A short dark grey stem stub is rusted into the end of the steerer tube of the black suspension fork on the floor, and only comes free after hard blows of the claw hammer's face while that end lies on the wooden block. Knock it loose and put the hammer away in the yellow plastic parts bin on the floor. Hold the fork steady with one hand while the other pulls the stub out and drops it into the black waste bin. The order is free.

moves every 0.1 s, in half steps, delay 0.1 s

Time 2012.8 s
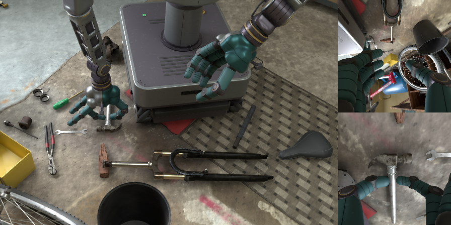C550 R450847528503600500400503494017t500471708i537665706m500516711r463664707e439649525 L543726473443581486509489401070t500550732i537452735m500452735r463453734e650562509

Rm500495500
Rt500504499i500499501m500498498r500499501
Rt500508497i500495504m500492494r500495505
Rt500510496i500492507m500488492r500492507
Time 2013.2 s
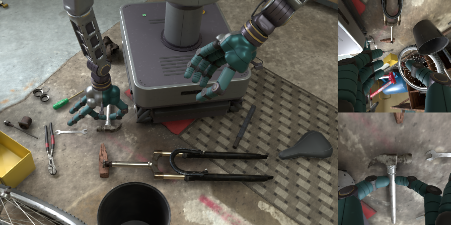C550 R450847528502600500400502494013t500471708i537664706m500512711r463664707e439649525 L543726473443581486509489401070t500550732i537452735m500452735r463453734e650562509

R514504512497494512500t500503498i500498502m500494497r500497502
R510504513497488514500t500498499i500505496m500499500r500504496
R504506512498486514500t500497499m500500501r500508493
R499508513t500496499m500502500r500507494
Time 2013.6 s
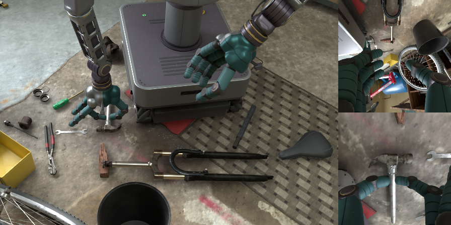C550 R450847528502600500400502493012t500472709i537661710m500513711r463655715e440649524 L543726473443581486509489401070t500550732i537452735m500452735r463453734e650562509

R497510512t500496500m500503500r500507494
R494508510496494509500t500495501m500504500
R493506508t500495500
R491504507t500495500m500502500
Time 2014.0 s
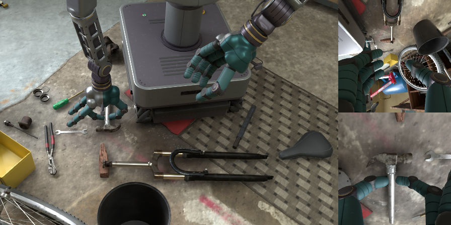C550 R448848529499600501401499489019t500468708i537663708m500515711r463662709e442650524 L543726473443581486509489401070t500550732i537452735m500452735r463453734e650562509

R490502504
R490502503
R493500501
Rt500501501
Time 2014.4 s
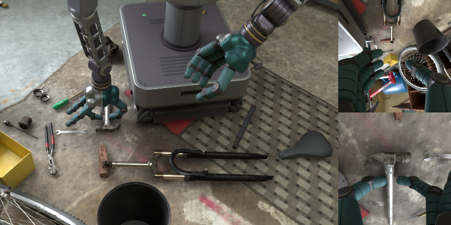C550 R446848530497600500401497488026t500462707i537663708m500517711r463663707e443651524 L543726473443581486509489401070t500550732i537452735m500452735r463453734e650562509

Rt500502501
Rt500503501
hold
Rt500503500
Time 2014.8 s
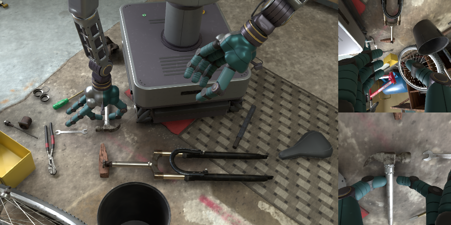C550 R446849530497600499401497488026t500463708i537663708m500517711r463664707e444651524 L543726473443581486509489401070t500550732i537452735m500452735r463453734e650562509

R498496499t500496500m500513500
R502494501
R504494502
hold
